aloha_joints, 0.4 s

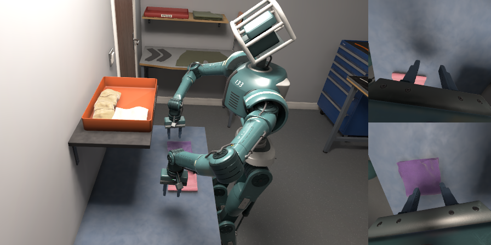R joints 63 42 -95 108 -115 75 -30, 377 -157 102, -2 1 -100, 98 17 -2, 50. L joints 86 58 -122 113 -112 58 -28, 382 275 118, 7 1 -100, 100 -1 7, 49. Torso joints 492. Base. Camera 389 1068 1028, -4 -83 -56, -100 1 6
[1.506, 1.021, -2.128, 1.981, -1.959, 1.007, -0.481, 0.44, 1.107, 0.738, -1.658, 1.880, -2.007, 1.306, -0.531, 0.46, 0.492, 0.000, 0.000, 0.000]

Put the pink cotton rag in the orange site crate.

[1.477, 0.934, -2.107, 1.957, -1.940, 1.028, -0.426, 0.47, 1.097, 0.726, -1.654, 1.842, -1.993, 1.299, -0.532, 0.46, 0.492, 0.000, 0.000, 0.000]
